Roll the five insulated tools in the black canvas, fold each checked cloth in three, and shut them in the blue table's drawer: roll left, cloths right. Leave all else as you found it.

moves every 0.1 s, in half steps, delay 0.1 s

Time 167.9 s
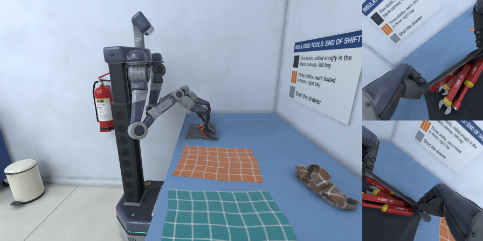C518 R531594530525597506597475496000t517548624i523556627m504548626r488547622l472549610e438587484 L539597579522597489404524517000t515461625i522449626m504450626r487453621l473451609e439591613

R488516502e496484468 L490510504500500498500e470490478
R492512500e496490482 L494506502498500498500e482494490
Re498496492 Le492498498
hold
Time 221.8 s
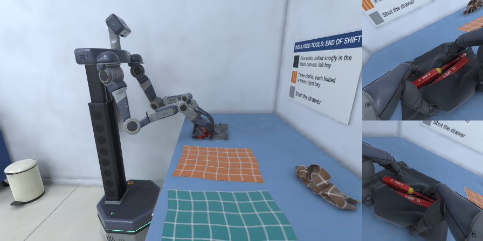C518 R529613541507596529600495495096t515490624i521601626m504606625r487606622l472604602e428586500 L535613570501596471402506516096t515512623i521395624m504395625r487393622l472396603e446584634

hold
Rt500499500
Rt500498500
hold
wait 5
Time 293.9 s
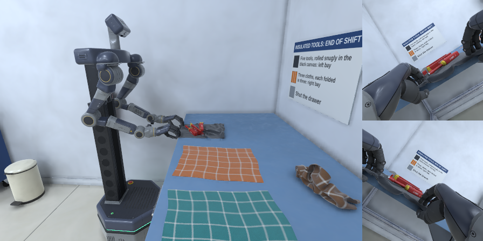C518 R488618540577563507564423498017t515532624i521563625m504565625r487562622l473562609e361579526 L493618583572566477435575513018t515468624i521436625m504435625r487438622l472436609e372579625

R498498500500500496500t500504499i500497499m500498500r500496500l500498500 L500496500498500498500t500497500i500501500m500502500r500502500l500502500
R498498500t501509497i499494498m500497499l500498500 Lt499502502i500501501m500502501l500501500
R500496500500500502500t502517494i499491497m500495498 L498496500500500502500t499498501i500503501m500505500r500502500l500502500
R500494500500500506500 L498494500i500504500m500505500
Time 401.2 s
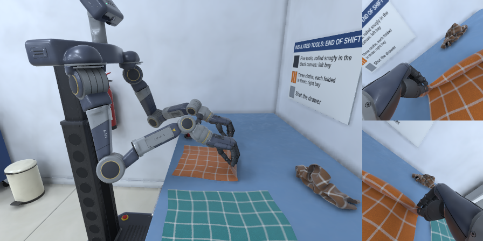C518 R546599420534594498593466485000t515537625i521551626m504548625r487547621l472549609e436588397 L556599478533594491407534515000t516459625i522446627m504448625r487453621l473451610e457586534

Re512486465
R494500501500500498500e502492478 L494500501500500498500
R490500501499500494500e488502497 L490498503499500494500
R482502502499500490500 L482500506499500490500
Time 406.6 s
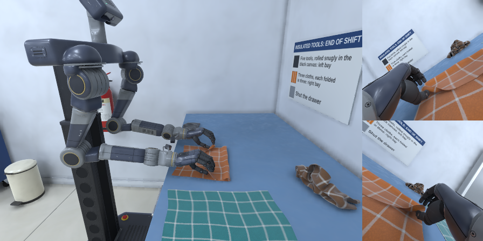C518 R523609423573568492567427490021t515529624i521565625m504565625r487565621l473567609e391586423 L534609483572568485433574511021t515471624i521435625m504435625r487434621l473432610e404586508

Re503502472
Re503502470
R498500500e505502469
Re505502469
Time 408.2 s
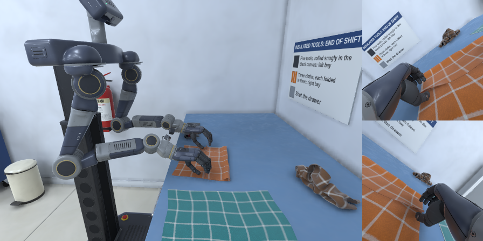C518 R517610424549587496586451486030t515524624i521569625m504569625r487569621l473571609e395587404 L527610484548587489414549514030t515476624i521431625m504431625r487430621l473428610e407588519

R471498507504500522500t500498500i500502500m500502500r500502500l500502500 L468496503504500522500t500502500i500498500m500498500r500498500l500498500
R469496507504500522500 L466496503504500520500
R467494509504500520500t500498500i500502500m500502500r500502500l500502500 L466496503502500520500t500502500i500498500m500498500r500498500l500498500
R467494507502500518500 L468494503502500520500
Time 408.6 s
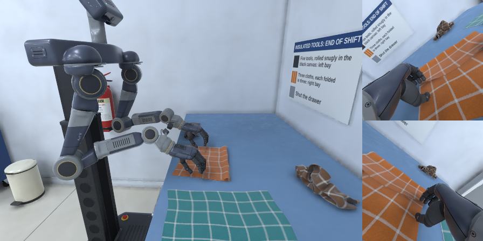C518 R510610426533594499593467485034t515523624i521571625m504571625r487572622l473574609e396587403 L520610485533594492407533515034t515477624i521429625m504429625r487428621l473426610e408589520

R469494507502500518500 L468494503504500518500
R471492507501500512500 L470492505503500512500
R471488507501500508500 L470488505501500508500
R471484507501500506500 L470482503501500506500
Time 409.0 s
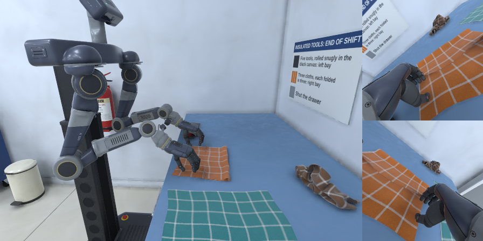C518 R503609427523597500596477484036t514522624i521572625m504572625r487573622l473575609e396587403 L513609486522597493404523515036t515478624i521428625m504428625r487427621l473425610e408589520

R472480505501500506500 L472480503501500506500
R476480504 L476482504
R481484506500500504500 L480484502500500504500
R484488504500500504500 L486486501
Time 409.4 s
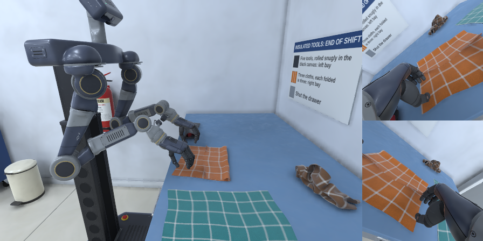C518 R497605428519598500597481484036t514522624i521572625m504572625r487573622l473575609e394587402 L507605486518598494403519515036t515478624i521428625m504428625r487427621l473425610e405588520

R490490503 L492490501500500502500
L494496501
R498498500
hold
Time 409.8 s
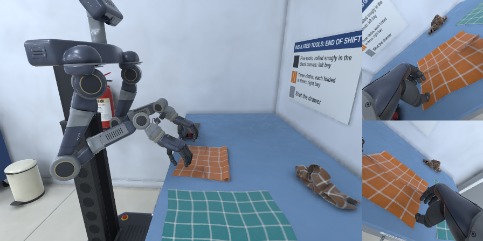C518 R496603429518598501597482484036t514522624i521572625m504572625r487573622l473575609e394586401 L506603486517598494403517515036t515478624i521428625m504428625r487427621l473425610e405588520

hold
R502496496500498498500
R503492492499496494500
R505488487501492488500
R504486483500490484500i500499500
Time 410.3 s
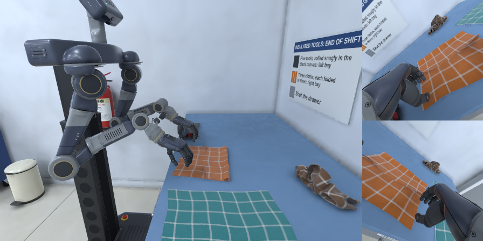C518 R497602428521598501597479487036t514522624i521572625m504572625r487573622l473575609e394586401 L506603486517598494403517515036t515478624i521428625m504428625r487427621l473425610e405588520

R502490484501492486500e482476445
R505488485499494486500e506470405
R509486487499492486500e516468404
R511484485501492486500t501501500i500501500r500499500l500499500e510466425
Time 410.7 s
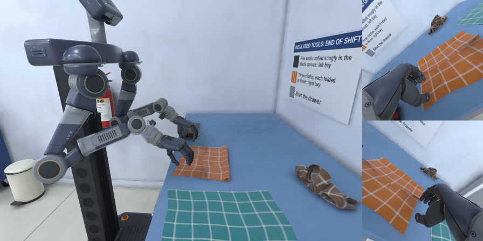C518 R498600424532595502595469493036t514522624i521572625m504572625r487573622l473575609e391581389 L506603486517598494403517515036t515478624i521428625m504428625r487427621l473425610e405588520

R510482481500490482500i500500501m500499500e490464445
R510478477500488476500i500501500m501500500e476460458 L498498502
R512476475499486474500i500499500m500499500e472456461
R513476473499486474500e476456462
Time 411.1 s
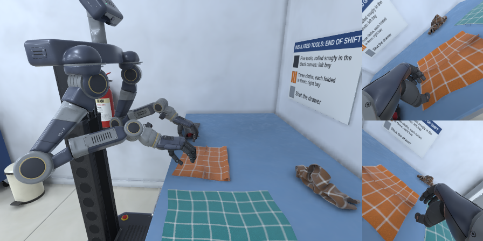C518 R501595420545589506589455501035t515522624i521572625m504572625r487572622l473574609e389573376 L506603486517598494403517515036t515478624i521428625m504428625r487427621l473425610e405588520

R513478473499486474500e479460470
R513478473499486474500e478470482
R512480475500486478500
R508484481500488482500r500499500
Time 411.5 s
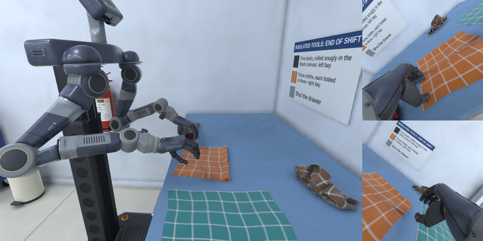C518 R505590413560579511579439510034t515522624i521571625m504571625r487572622l473574609e385564369 L506603486517598494403517515036t515478624i521428625m504428625r487427621l473425610e405588520

R507488487499492486500
R505490491499496490500
R502494496499498494500
hold
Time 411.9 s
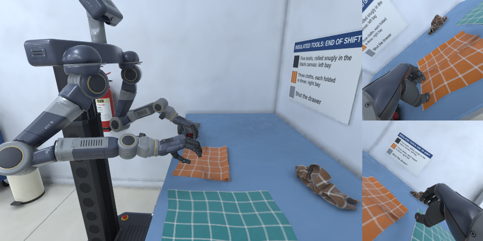C518 R507587411566573514572432515034t515522624i521571625m504571625r487571621l473574609e382564370 L506603486517598494403517515036t515478624i521428625m504428625r487427621l473425610e405588520

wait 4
R498498504
hold
hold
hold
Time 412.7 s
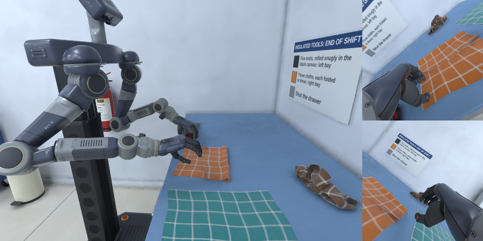C518 R507587411567573514572432515034t515522624i521571625m504571625r487571621l473574609e382564371 L506603486517598494403517515036t515478624i521428625m504428625r487427621l473425610e405588520

hold
R498498502
R500494504502498498500
R501492508502496496500e504496496
R499490510502496496500e504496496
R497486512502496496500
R498484516501496494500
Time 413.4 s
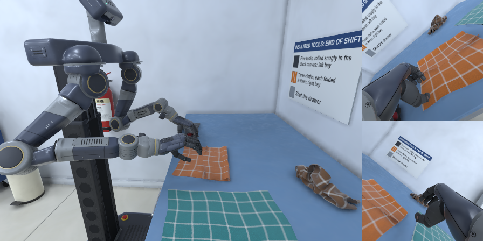C518 R507586412568572516570430516034t515522624i521571625m504571625r487571621l473574609e382564371 L506603486517598494403517515036t515478624i521428625m504428625r487427621l473425610e405588520

R498484518503494494500
R496484522504490496500
R496484524504488496500
R495484527502488496500
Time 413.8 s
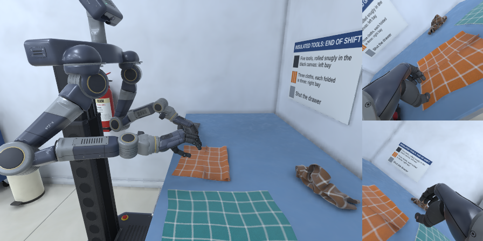C518 R507582416570569521566427518034t515522624i521571625m504571625r487571621l473574609e382564371 L506603486517598494403517515036t515478624i521428625m504428625r487427621l473425610e405588520

R493488527502488498500e502504498
R489492527502488500500e500506504
R487496529500488502500e501506506
R487500527499488506500e502504504
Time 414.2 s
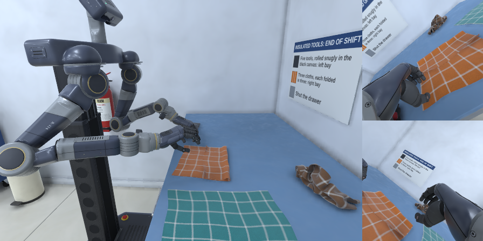C518 R506580422569567528563426522034t515522624i521571625m504571625r487571621l473574609e383565371 L506603486517598494403517515036t515478624i521428625m504428625r487427621l473425610e405588520

R488506525499490508500e502504504
R488510519499492508500e502504504
R489512515497494510500e502504502
R491514509495496513500e504504502
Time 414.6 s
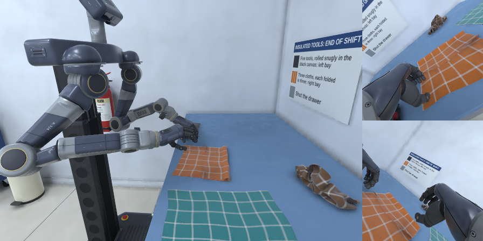C518 R503582427563571533565429528034t515522624i521571625m504571625r487571621l473574609e383566372 L506603486517598494403517515036t515478624i521428625m504428625r487427621l473425610e405588520

R492516503495500513500e504504502
R496518496493504513500e502504502
R497516492493506511500e502504502
R499514488495510511500e502502502
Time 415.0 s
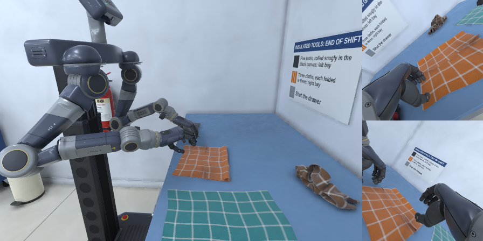C518 R501586427555578530571437531034t515522624i521571625m504571625r487571621l473574609e384567372 L506603486517598494403517515036t515478624i521428625m504428625r487427621l473425610e405588520

R502512484495512511500e502504502
R504508479495514507500e502504502
R504506478494514505500e502502504
R506504477494514505500e502504504
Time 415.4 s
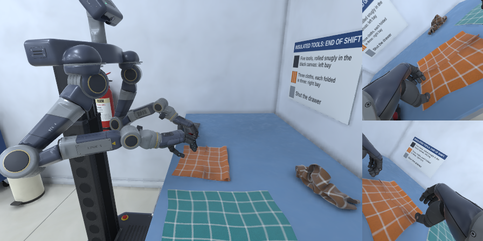C518 R502589423552582522578443527034t515522624i521571625m504571625r487571621l473574609e385567372 L506603486517598494403517515036t515478624i521428625m504428625r487427621l473425610e405588520

R508500477496516502500e502504504
R506498479498516502500e502502502
R504496481498514500500e500502502
R504496483498510498500e500502502
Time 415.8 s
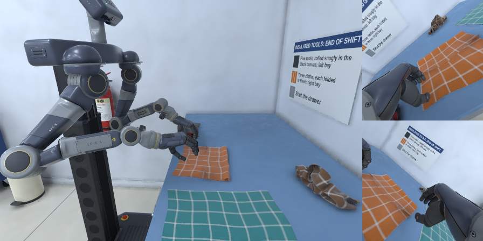C518 R504589418552584514582446519034t515522624i521571625m504571625r487571621l473574609e385568373 L506603486517598494403517515036t515478624i521428625m504428625r487427621l473425610e405588520

R505496487498508498500e500502502
R503496492498508498500e502502502
R500496496e500502502
R500498498500502500500e500502500
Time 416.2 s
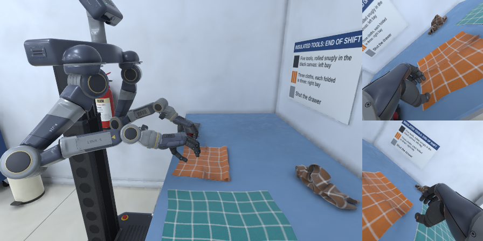C518 R505589414554584509583446514034t515522624i521571625m504571625r487571621l473574609e385568373 L506603486517598494403517515036t515478624i521428625m504428625r487427621l473425610e405588520

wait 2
R498498502
hold
R496500504500500502500
R493504511501502506500 L498500502500500502500
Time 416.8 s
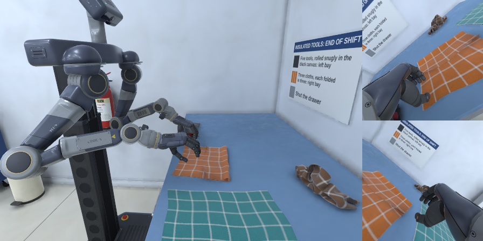C518 R505588414554584508583446513034t515522624i521571625m504571625r487571621l473574609e385568373 L506603486517598494403517515036t515478624i521428625m504428625r487427621l473425610e405588520

R488510519501506510500
R485514526500510516500 L498500502500502504500
R481518530500514522500 L496500504500502504500i500501500m500501500r500501500l500501500
R478524536503516526500 L496500504501502506500
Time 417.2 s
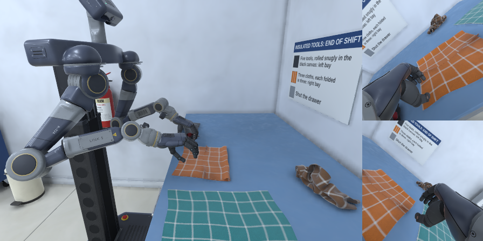C518 R503591417547588507587452509034t515522624i521571625m504571625r487571621l473574609e386572377 L505603486515599494403516516036t515478624i521428625m504428625r487427621l473425610e406588520

R478528536501516528500 L494502505501502506500t500499500
R479528534501516528500 L495504507503502506500
R481530532501516528500 L495504507503502506500t501497500i500501500m500501500r500501500
R483532530501518530500 L494504505501502506500t501500500
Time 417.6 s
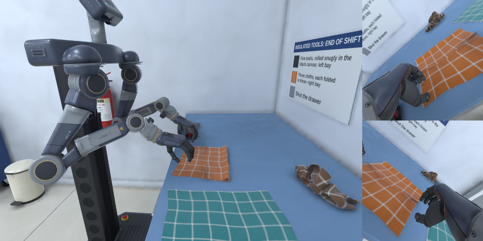C518 R498597425529596503596471497034t515522624i521571625m504571625r487571621l473574609e393581386 L504604487510599495402511518034t515478624i521429625m504428625r487428621l473426610e408589520

R483534528501516528500 L495508507501500508500
R483536526502512524500 L495514509501500508500t500501500
R484536522502508520500 L493520507501500510500
R487534515502506518500 L493526507501500510500
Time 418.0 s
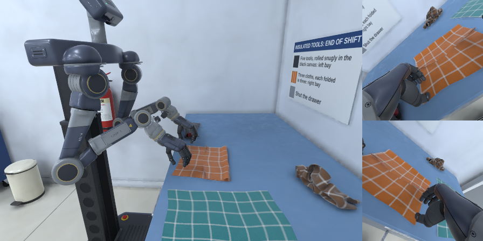C518 R493605431510600502598491485034t515522624i521571625m504571625r487571621l473574609e401587395 L504606489505600496402506518033t515477624i521429625m504429625r487429621l473426610e409589520

R493532509501506512500 L496526504503500508500
R496526504 L496522502
R498520500 L496518500
R498514500 L498514500
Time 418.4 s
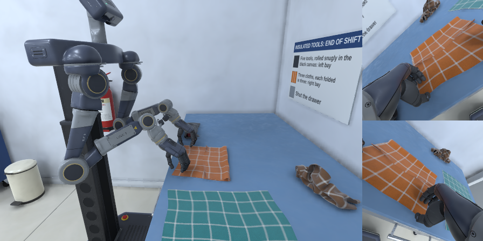C518 R492612433501600503598500481034t515522624i521571625m504571625r487571621l473574609e402588397 L503612490499600497402500518033t515477624i521429625m504429625r487429621l473426610e409589520

R498506500 L498508500
R498504500 L498506500
hold
L498502500
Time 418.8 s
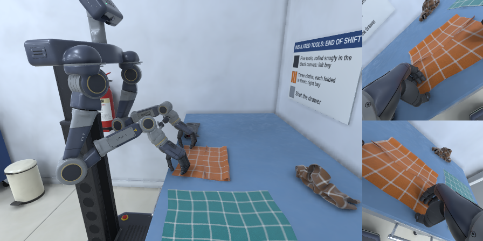C518 R492614433501600503598500481034t515522624i521571625m504571625r487571621l473574609e402587396 L503614490499600497402500518033t515477624i521430625m504430625r487429621l473426610e408589520

Lm500499500
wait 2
R502500500t500505500i500495500m500495500r500495500l500496500 L500502500t500496500i500505500m500504500r500505500l500503500
R504500500 L502502500
R504500500t500505500i500495500m500496500r500495500l500496500 L504502500t500496500i500505500m500504500r500505500l500504500
R504500500t500504500i500495500m500496500r500495500l500495500 L504502500t500496500i500505500m500504501r500505500l500505500
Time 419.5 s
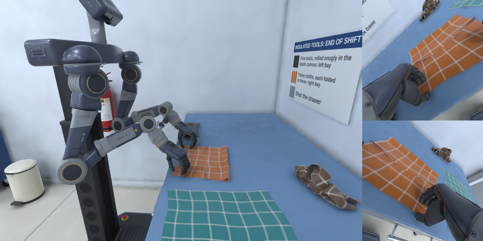C518 R492614433501600503598500482026t515526624i521567625m504567625r487567622l473571609e402588397 L503614490500600497402500518027t515474624i521433625m504433625r487433621l473428610e408589520

R504500500t500504500i500495500m500496500r500495500l500495500 L502502500i500505500m500504501r500505500
R504500500t500504500i500495500m500496501r500495500l500495500 L502502500t499497500i500505500m500504500r500505500l500506500
R504500500t499504500i500495500m500496501r500495500l500494500 L504502500t499496500i500505500m500505500r500505500l500506500
R504500500t499504500i500495500m500496500r500495500l500494500 L504502500i500505500m500504500r500505500l500506500
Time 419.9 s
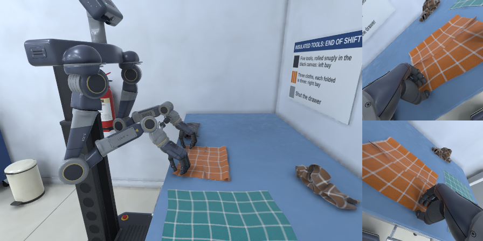C518 R493614433501600503598500481017t516530624i521562625m504562625r487561622l473565610e403588398 L504614490500600497402500518018t515471624i521439625m504438625r487439621l473434610e410589520

R504502500t500505500i500495500m500495500r500495500l500494500 L504502500t500496500i500506500m500504500r500505500l500506500
R504502500t500505500i500495500m500495500r500495500l500494500 L504502500t500495500i500506500m500504500r500505500l500506500
R504500500t500505500i500494500m500496500r500495500l500494500 Lt500495500i500506500m500504500r500505500l500506499
Rt500505500i500494500m500495500r500495500l500494500 L502502500t500494500i500507499m500504500r500505500l500506499
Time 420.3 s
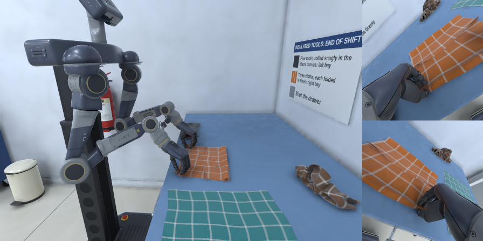C518 R494614433501600503598500482005t515536625i521555626m504556625r487555622l473557610e403588399 L505614489499600497402500518009t515467625i521445626m504443625r487445622l473442610e411590520

R502502500t500505500i500494499m500495500r500495500l500494500 Lt500493499i500508498m500505500r500505500l500505500
R500502500t500507499i500494498m500495500r500495500 Lt500496499m500505500r500505500l500504500
Rt500503499m500495500 Lt501497499i499504499m500505500l500504500
Rt500507498m500499500 L500502500t501495499i499504499m500501500l500502500
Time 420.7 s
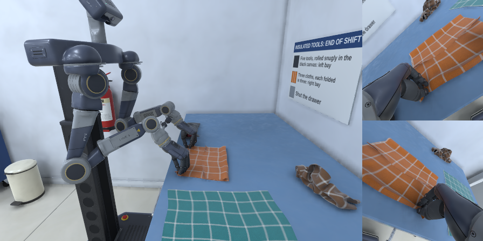C518 R495614433501600503598500481000t515538626i521552626m504551626r487548622l473550610e404589399 L506614489499600497402500518002t514466625i522448626m504449625r487451622l473449609e412590520

Rt501512496i499492497m500499498 Lt502490498i499506498m500500499
Rt501517494i499490496m501498498 Lt502485496i499509497m500501499
Rt501517494 Lt503482494i498510496m500503498
Li498510496
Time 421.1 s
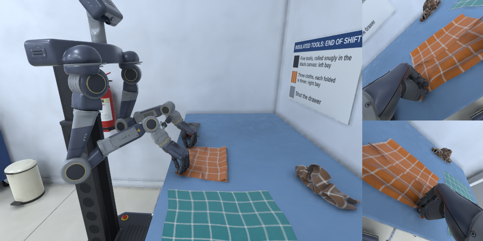C518 R495614433501600503598500481000t515539625i522552626m504550625r487547622l473549610e404589399 L506614489499600497402500518000t513464625i522449626m504449625r487453622l473451609e412590520

Lt503484495
hold
hold
R500496498502500502500 L498498500
R500490498 L498492500498500502500
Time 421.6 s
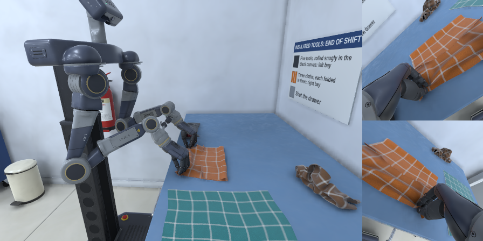C518 R495614433501600503598500482000t516539625i522551626m505550625r487547622l473549610e404589399 L506614489499600497402500518000t513463625i521450626m503449625r487453622l473451609e412590520

R500482498502500502500 L500482500
R500474496502500502500 L502474498498500502500
R502468496504500504500 L500470496498500504500
R504468496505500506500 L500466496499500506500
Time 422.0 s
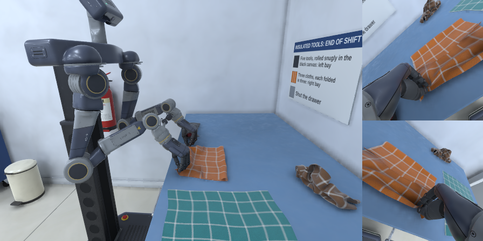C518 R495610432499600506598502482000t516539625i523552626m505550625r487547622l473549610e405590402 L506610488497600496402498518000t514462625i521450626m503449625r487453622l473451609e415591521

R510468495503500508500 L504466498499500510500
R514468495503500512500 L510470497499500514500
R520472496504500516500 L519472494502500516500
R526474495504500518500 L527474493504500518500
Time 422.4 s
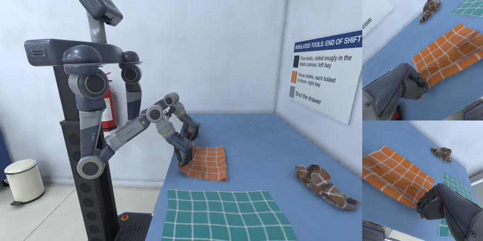C518 R498603431491599509598510482000t516539625i523552626m505550625r487547622l473549610e412592411 L507603488489599495402490518000t514459624i521453625m503449625r487453622l473451609e427592522

R530478495502500520500 L530478495504500520500
R531484493502500520500e578486575 L532484495502500520500
R533488493504500518500e575480565 L533488493502500518500
R534490495504500518500 L535488492504500518500
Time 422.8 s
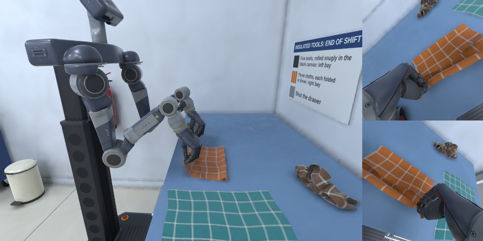C518 R504599430477597511595525482000t516539625i523552626m505550625r487547622l473549610e429591428 L514599486474597498405475518000t514459624i521452625m503449625r487453622l473451609e448590524

R535492492502500520500 L536492494504500520500
R535498492502500520500 L536498494504500520500
R535504490504500520500 L536502494504500520500
R535506490504500520500 L536506494504500520500
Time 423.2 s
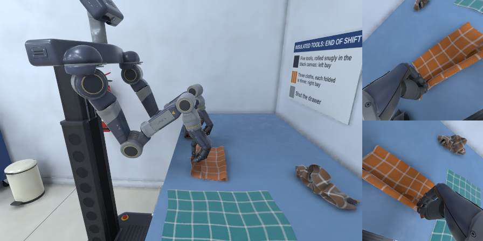C518 R512598428462592514590540483000t516539625i523552626m505550625r487547622l473549610e445585437 L522598485460592501410460516000t514459624i521452625m503449625r487453622l473451609e463585524

R535510490504500520500 L534510495504500522500
R533512489504500520500 L534512497504500522500
R531514489504500520500 L534514497504500520500
R529516491502500520500 L532516497504500520500
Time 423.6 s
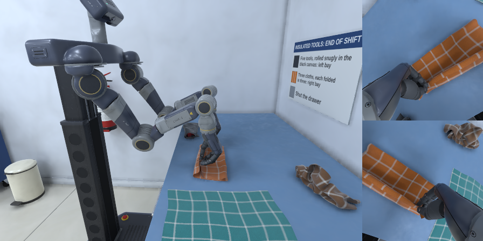C518 R519600426448584517583554485000t516540625i523552626m505550625r487547622l473549610e457578439 L529600484445583504418445515000t514459624i521452625m503449625r487453622l473451609e475578521

R529520491502500520500 L530520497504500520500
R529522491504500520500 L530522499504500520500
R527524491504502520500 L528524497504500520500
R525526491502502520500 L526526497504500518500
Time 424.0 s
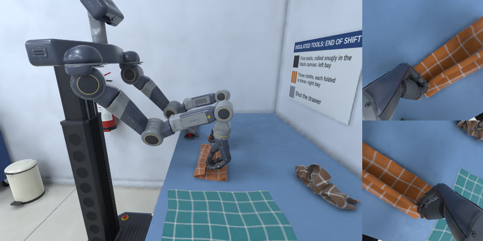C518 R526604425435573519572568487000t516540625i523552626m505550625r487547622l473549610e468572436 L536604483432573506428432514000t514459624i521452625m503449625r487453622l473451609e484570518

R521524492502500516500 L522524498503500514500
R516520494501500510500 L516520500503498510500
R508514495501500506500 L510514503503498506500
R504510498 L504510504502500502500
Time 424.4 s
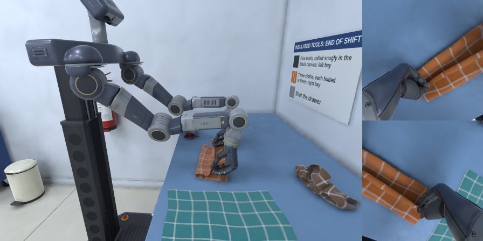C518 R530609424427565520564576488000t516540625i523552626m505550625r487547622l473549610e476565432 L540609482424565507436424512000t514459624i521452625m503449625r487453622l473451609e491562514

R502506498500502500500 L500506504
hold
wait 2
R496498498 L498500504
L498498504
